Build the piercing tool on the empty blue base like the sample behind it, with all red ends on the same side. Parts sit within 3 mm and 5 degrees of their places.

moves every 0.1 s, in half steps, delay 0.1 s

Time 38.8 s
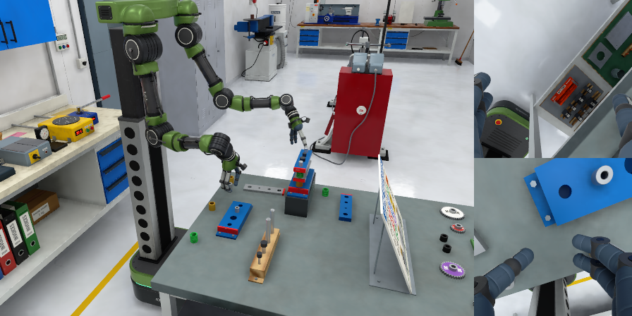C526 R495701601502600499442500418042t500470646i512529647m488529647e413653635 L585696698521597490530483406126t500575645i512426647m488426647e483643737

R484500620500516502500
R485500606502516504500
R489502583
R493502555504506502500
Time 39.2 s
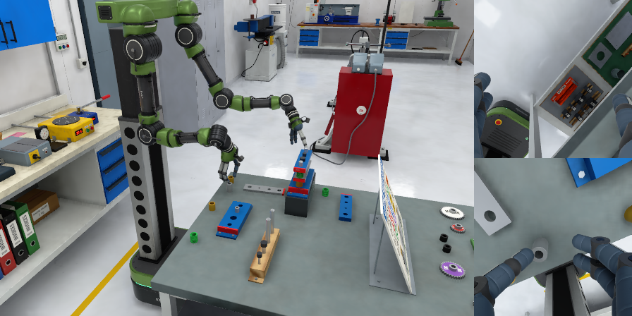C526 R493701622500600499436499424042t500470646i512529647m488529647e402654641 L585696698521597490530483406126t500575645i512426647m488426647e483643737

R494500529
R497500510502502500500
hold
hold
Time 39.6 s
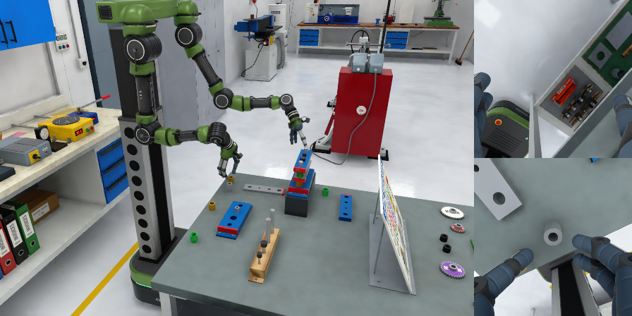C526 R492702629499600500433500425042t500470646i512529647m488529647e399654642 L585696698521597490530483406126t500575645i512426647m488426647e483643737

hold
R498516500
R498536500500500498500t500504500i500496500m500496500
R498556500t500503499i500497499m500497499
R498564500t500510497i500492498m500493498
